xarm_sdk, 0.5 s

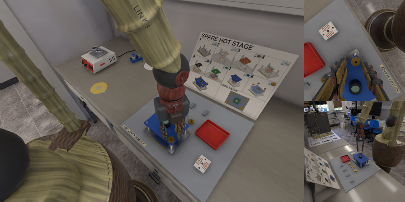R 285 276 138, 0 0 -100, -88 -47 0, 38. Base. Camera 335 0 615, -25 64 -73, 96 25 -10
arm.set_servo_cartesian([284.7, 276.4, 137.6, -179.9, 0.3, -61.7])
arm.set_gripper_position(243)
base.move(0.0, 0.0, 0.0)

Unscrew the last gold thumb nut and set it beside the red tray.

arm.set_servo_cartesian([282.9, 270.8, 110.0, -179.7, -0.1, -96.1])
base.move(0.1, -0.1, 0.0)
